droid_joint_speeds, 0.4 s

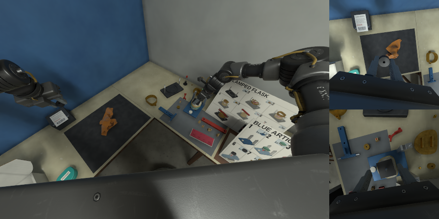R joints 90 38 -123 85 -39 4 -87, 603 -288 118, 19 24 -95, 72 -69 -3, 72. L joints 130 61 -126 128 -78 -6 -4, 463 435 340, 31 14 -94, 41 -91 0, 29. Torso joints 894. Base. Camera 122 -7 728, 56 -5 -83, -9 -100 0

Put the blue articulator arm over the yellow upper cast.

[0.07, -0.02, 0.21, 0.20, -0.28, -0.09, 1.29, 0.72, 0.02, 0.00, 0.01, 0.00, -0.01, 0.02, 0.00, 0.79, -0.008, 0.000, 0.000, 0.000]
